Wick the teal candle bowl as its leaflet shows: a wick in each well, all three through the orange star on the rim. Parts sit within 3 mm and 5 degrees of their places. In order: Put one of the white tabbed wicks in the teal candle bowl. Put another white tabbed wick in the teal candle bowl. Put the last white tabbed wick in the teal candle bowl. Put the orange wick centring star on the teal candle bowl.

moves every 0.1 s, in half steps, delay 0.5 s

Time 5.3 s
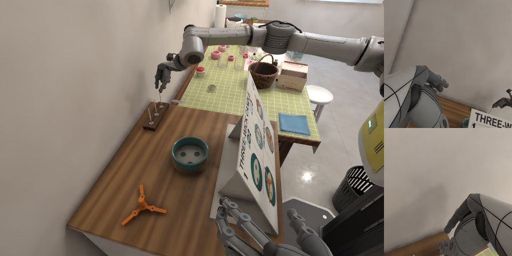C545 R463616436461588474446500584007t516534634i517567635m507547580r489543571e583567444 L527576281488544589598519504104t509510633i525388635m506387635r489387631e583642230

R504528502
R504532502
R504528500
R506518500
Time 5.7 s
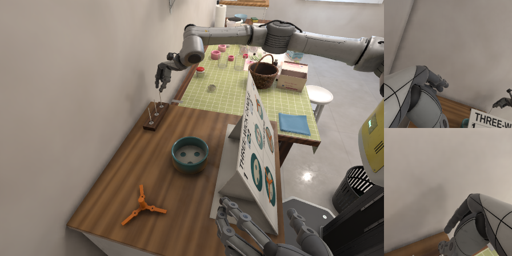C545 R463615436461588474446500584007t516534634i517567635m507547581r489543571e583566445 L527576281488544589598519504104t509510633i525388635m506387635r489387631e583642231

hold
R504496502500500502500
hold
hold
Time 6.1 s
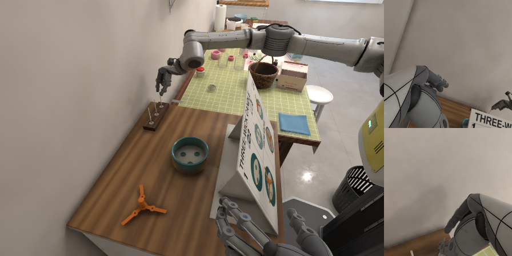C545 R463621436461588474446500584007t516534634i517567635m507547581r489543571e583569445 L527576281488544589598519504104t509510633i525388635m506387635r489387631e583642230

Rt500501500
Rt501504500i500497500
hold
Rt501504500i500496500
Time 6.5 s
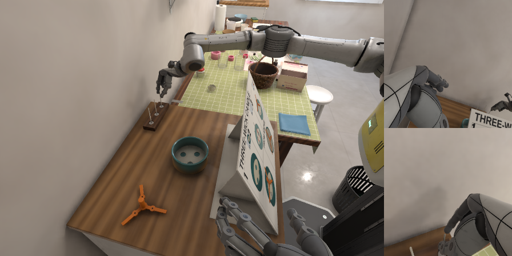C545 R463623436460588474446500584007t516534634i517567635m507547581r489543571e583570445 L527576281488544589598519504104t509510633i525388635m506387635r489387631e583642230

Rt500504500i500496500
Ri500496500
Rt500503500i500496500
Rt501503500i501496500
Rt501503500i501496500
Rt501504500i501496500
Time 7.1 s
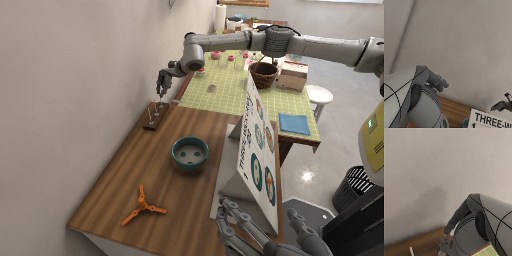C545 R463623436460588474446500584002t516538634i517565635m507547580r489543571e583570445 L527576281488544589598519504104t509510633i525388635m506387635r489387631e583642231

Rt500500499i500499500m500500499
Rr500500499
Rt500500499m500500498r500500498
Rt500502500i500499499
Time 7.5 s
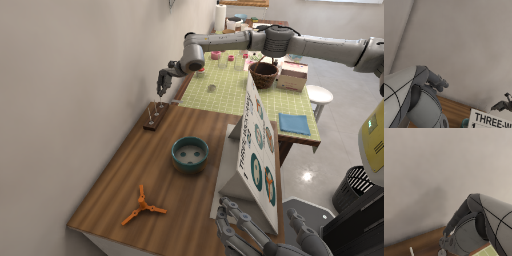C545 R463623436460588474446500584000t517541634i517560635m507547580r489543571e583570445 L527576281488544589598519504104t509510633i525388635m506387635r489387631e583642231

hold
hold
hold
Rt500501500
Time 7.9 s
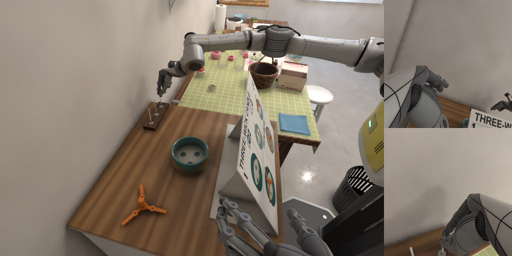C545 R463623436460588474446500584000t517541634i518559636m507547580r489543571e583570445 L527576281488544589598519504104t509510633i525388635m506387635r489387631e583642231

hold
hold
hold
hold
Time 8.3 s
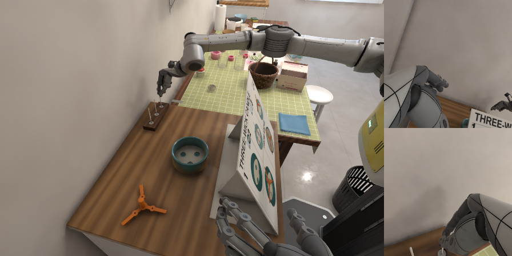C545 R463623436460588474446500584000t517542634i518559635m507547578r489543570e583570445 L527576281488544589598519504104t509510633i525388635m506387635r489387631e583642231

R504480500
R504462496500498500500
R510454477500492500500
R518460452500482500500
R528462424500470500500
R536462399500460500500
R541466386498456500500
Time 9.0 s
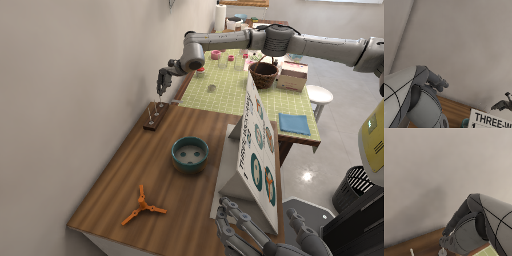C545 R463620436460588474446500584000t517542634i518559635m507547578r489543570e583569445 L527577281488544589598519504104t509510633i525388635m506387635r489387631e583642231

R543470380498452498500
R545474378498450498500
R549476378498450500500
R551482378498450500500
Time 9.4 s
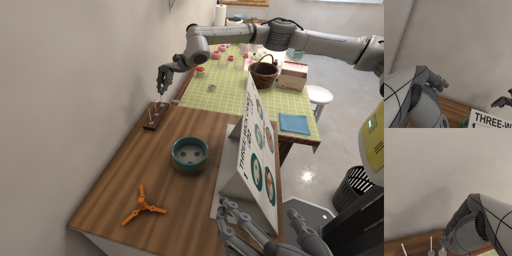C545 R467612422465588469432499574000t517542634i518559635m507547578r489543570e585565448 L527576281488544589598519504104t509510633i525388635m506387635r489387631e583642230

R553488377498450500500
R557496379498452498500
R557502383498456498500
R552512398498462500500
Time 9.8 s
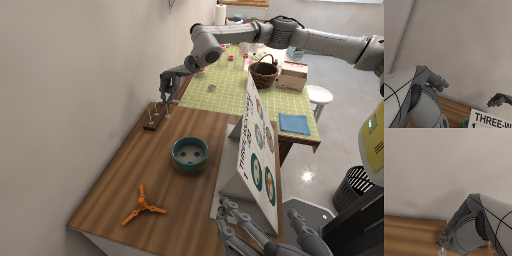C545 R477606396478588459411500546000t517542634i518559635m507547578r489543570e586564449 L527576281488544589598519504104t509510633i525388635m506387635r489387631e583642231

R544522418498470500500
R530528449498482500500
R516528477498492500500
R508516495
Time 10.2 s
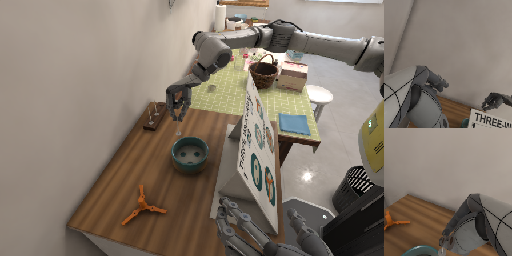C545 R488604369494588454401500512000t517542634i518559635m507547578r489543570e584567446 L527576281488544589598519504104t509510633i525388635m506387635r489387631e583642231

hold
R504498500
R504498500
R504500502
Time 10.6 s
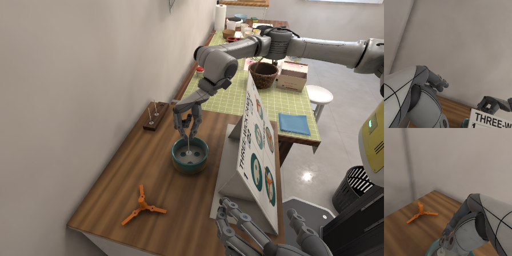C545 R496609354503588453400499494000t517542634i518559635m507547578r489543570e582571442 L527577281488544589598519504104t509510633i525388635m506387635r489387631e583642231

R504512502
R504526502498500500500
R504538502
R504546502498500500500e502540496
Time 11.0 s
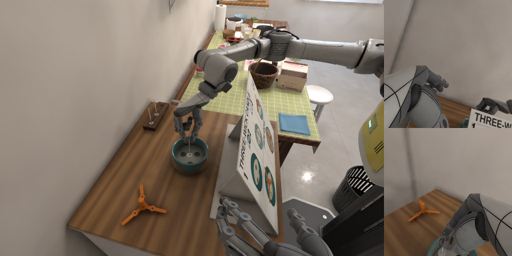C545 R497611353503588453400500493000t517542634i518559635m507547578r489543570e582573441 L527576281488544589598519504104t509510633i525388635m506387635r489387631e583642231

R504540500
R504528500
R504514500
hold
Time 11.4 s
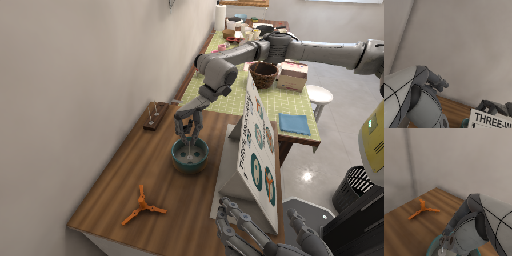C545 R497615353503588452400500493000t517542634i518559635m507547578r489543570e582575442 L527576281488544589598519504104t509510633i525388635m506387635r489387631e583642231

hold
R502498504
hold
hold
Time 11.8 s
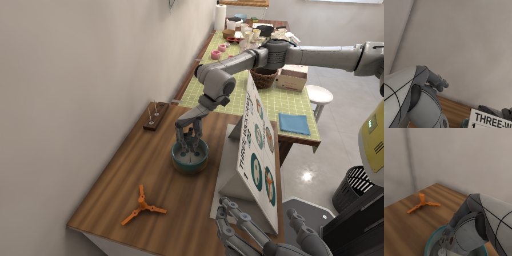C545 R497623353503587451400500493000t517542634i518559635m507547578r489543570e583581442 L527576281488544589598519504104t509510633i525388635m506387635r489387631e583642230

hold
R504502500
R502506498
hold
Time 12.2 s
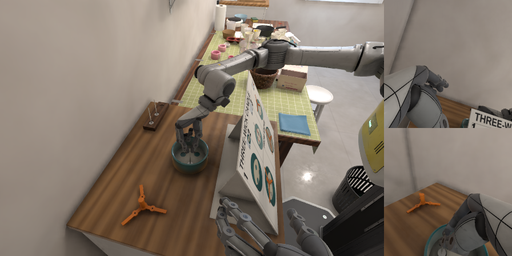C545 R497623354503587451400500493000t517542634i518559635m507547578r489543570e583582442 L527576281488544589598519504104t509510633i525388635m506387635r489387631e583642231

hold
hold
R504498502i500499500
R504500504t500501500i500499500
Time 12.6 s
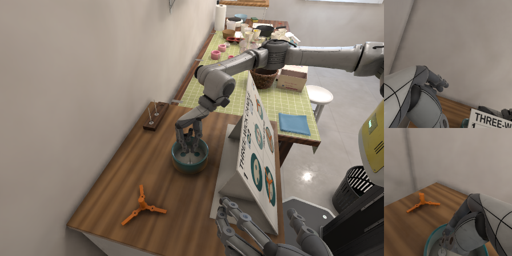C545 R497624353503587451400500493000t517542634i518559635m507547578r489543570e583582442 L527576281488544589598519504104t509510633i525388635m506387635r489387631e583642231

Rt500499500i500501500
hold
R504498500t500498500i500502500
Rt500498500i500502500
Rt499494500i499506500m500500501r500500501
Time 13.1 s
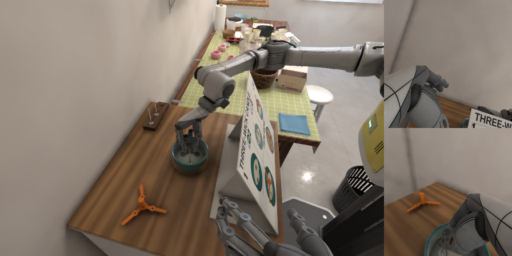C545 R497625353503587451400500493000t517542634i518559636m507547578r489543570e583582441 L527576281488544589598519504104t509510633i525388635m506387635r489387631e583642231

Rt499493500i499507500
Rm500500501
Rm500500501r500500501
hold
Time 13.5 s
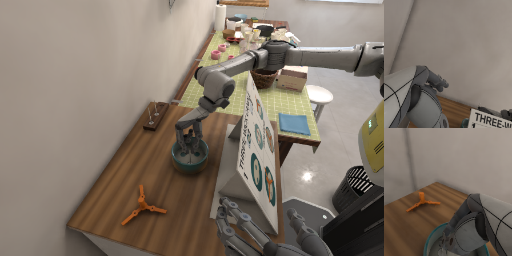C545 R497625354503587451400500493000t517540635i518560635m507547578r489543570e583583442 L527576281488544589598519504104t509510633i525388635m506387635r489387631e583642231

hold
R502480502
R502460502
R499452510500502500500
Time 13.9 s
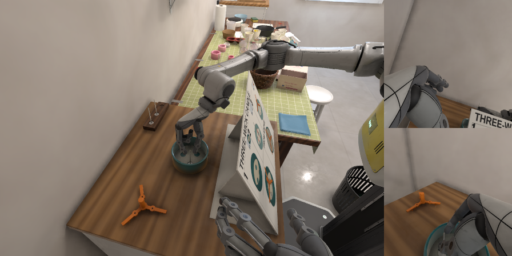C545 R497625354503587451400500493007t516533635i517567635m507547580r489543571e583583442 L527576281488544589598519504104t509510633i525388635m506387635r489387631e583642231

R492454523500506500500
R476460548500512500500
R462466573500520500500
R449472594500530500500
R442476603500538502500
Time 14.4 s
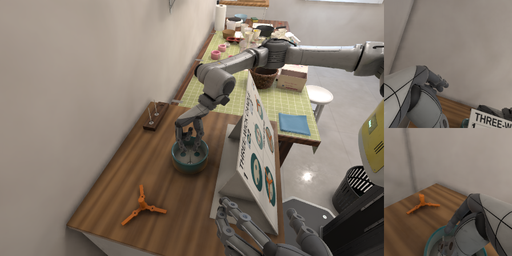C545 R497621354503587451400500493008t516533634i517567635m507547580r489543571e582580442 L527576281488544589598519504104t509510633i525388635m506387635r489387631e583642231

R440478605502546502500
R440482605502550500500
R440486605502552500500
R442492605502554500500
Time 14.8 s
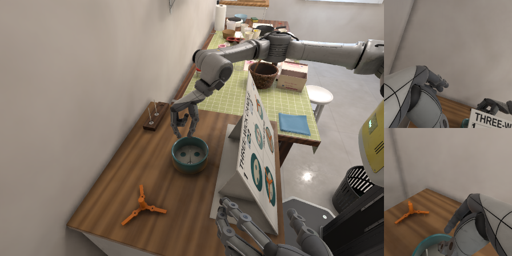C545 R491612364499587451400500502008t516533634i517567635m507547580r489543571e583575444 L527576281488544589598519504104t509510633i525388635m506387635r489387631e583642231

R448502606502556500500
R452508604504554502500
R461518591504546502500
R474526574502536500500
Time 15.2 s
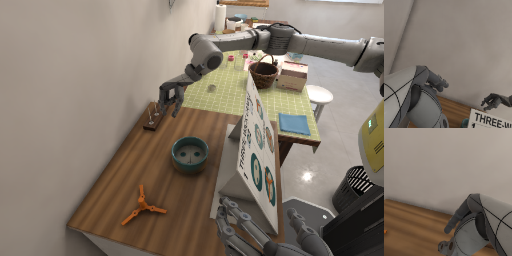C545 R477608386484587454406500534008t516533634i517567635m507547580r489543571e584568446 L527576281488544589598519504104t509510633i525388635m506387635r489387631e583642230

R486532547502522500500
R496528522
R502516506502504502500
R504504502
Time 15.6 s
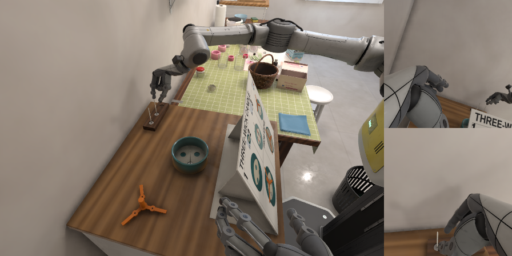C545 R464609410468588464426501568008t516533634i517567635m507547580r489543571e581564441 L527576281488544589598519504104t509510633i525388635m506387635r489387631e583642230

hold
hold
R504514500
R504528500
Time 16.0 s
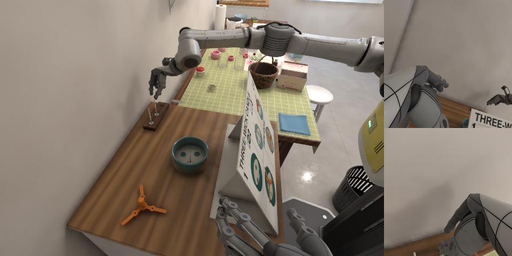C545 R459615421463588471439501579008t516533634i517567635m507547580r489543571e579566437 L527577281488544589598519504104t509510633i525388635m506387635r489387631e583642230

R504530500 L502498502
R504526500
R504516500
hold
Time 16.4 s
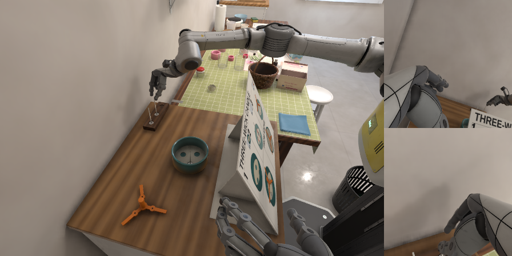C545 R459616421462588472440500580008t516533634i517567635m507547580r489543571e579566437 L527576281488544589598519504104t509510633i525388635m506387635r489387631e583642230

hold
Rt501503500i500499500
Rt501506500i500496500
Rt501506500i500496500
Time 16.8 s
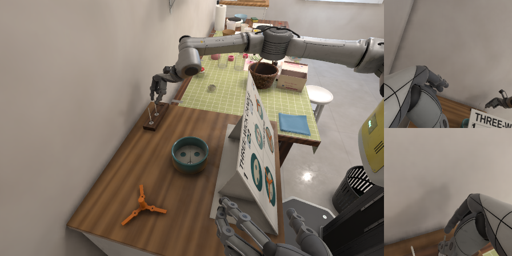C545 R459622421462588472440500580008t516533634i517567635m507547580r489543571e579569436 L527577281488544589598519504104t509510633i525388635m506387635r489387631e583642231

Rt501505500i500495500
Rt501505500i501495500
Rt501505500i501495500
Rt501505500i501495500
Rt500501500
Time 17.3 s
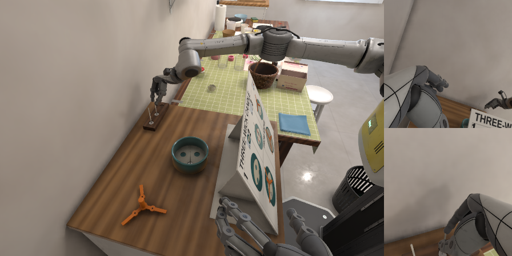C545 R459623421462588472440500580003t516537635i517565635m507547580r489543571e579570436 L527576281488544589598519504104t509510633i525388635m506387635r489387631e583642231

Rt500501499i500498499m500500499
Ri500499499r500500499
Rm500500498
hold
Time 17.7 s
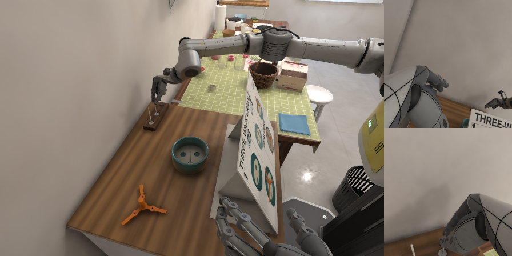C545 R459623421462588472440500580000t517543635i518560636m507547580r489543571e579570436 L527576281488544589598519504104t509510633i525388635m506387635r489387631e583642231

Rr500500499
hold
hold
hold
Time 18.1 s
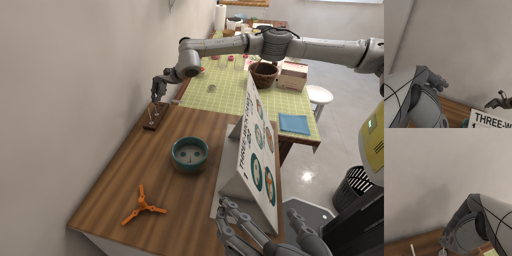C545 R459623421462588472440500580000t517542634i518559636m507547579r489543571e579570436 L527577281488544589598519504104t509510633i525388635m506387635r489387631e583642231

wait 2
R506478502500498500500
R508458497
R517450481500488500500
R527452460500476500500
R541456435500462500500
R556458415500450500500
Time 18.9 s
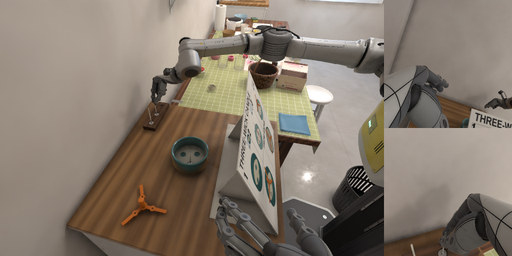C545 R459622421462588472440500580000t517542634i518560636m507547578r489543570e579570436 L527577281488544589598519504104t509510633i525388635m506387635r489387631e583642231

R565462407498444500500e519516537
R571468402498442498500e516522527 Le502500502
R576478402498442498500
R580482399498442498500
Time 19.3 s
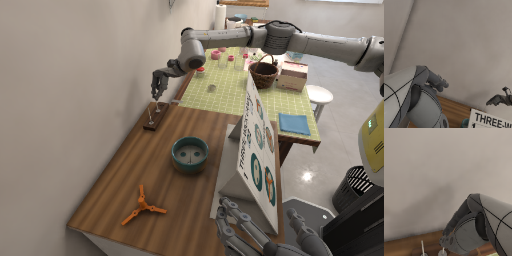C545 R463612414466588468430499572000t517542634i518560636m507547578r489543570e581565440 L527576281488544589598519504104t509510633i525388635m506387635r489387631e583642231

R584492401498446498500
R589502405498450500500
R582512417498458500500
R567522437498468498500
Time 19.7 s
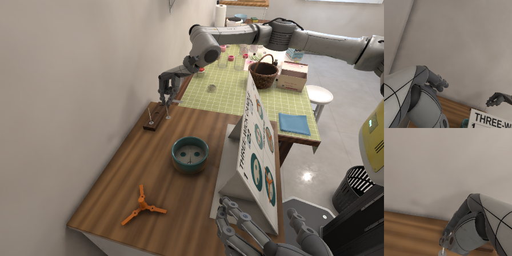C545 R477605393482589457407499538000t517542634i518560636m507547578r489543570e586566448 L527577281488544589598519504104t509510633i525388635m506387635r489387631e584642231

R543528462498480498500
R523530482498490498500
R509518493
hold
